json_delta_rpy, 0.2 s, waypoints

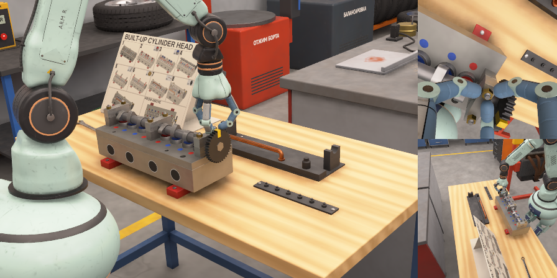R 301 -208 149, 0 0 -100, -28 -96 0, 18, tips 0 -17 132, 15 9 133, -15 8 132. Base. Camera -793 -885 655, 78 50 -38, 51 -86 -6

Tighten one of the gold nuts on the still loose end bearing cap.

{"arm": {"position": {"x": -0.5, "y": 0.5, "z": 0.0}, "rotation": {"roll": 0.0, "pitch": 0.0, "yaw": -0.5}, "grip": 0.06, "thumb": {"thumb_x": 0.0, "thumb_y": 5.0, "thumb_z": 0.0}, "index": {"index_x": -4.0, "index_y": -3.0, "index_z": 0.0}, "middle": {"middle_x": 4.0, "middle_y": -2.0, "middle_z": 0.0}}, "base": {"forward": 0.1, "left": 0.1, "turn_left": 0.0}}
